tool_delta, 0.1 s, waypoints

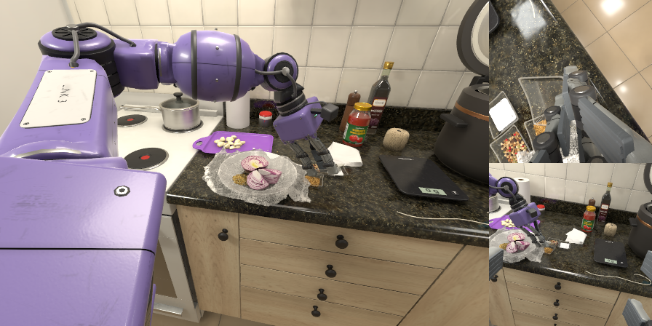R 282 21 19, 4 29 96, 99 10 -7, 128. L 190 298 450, 50 86 -11, -51 19 -84, 2. Camera 412, 0 54 84, 100 0 0

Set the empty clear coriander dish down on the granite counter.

R500500500500500500500 L527493529510484519498
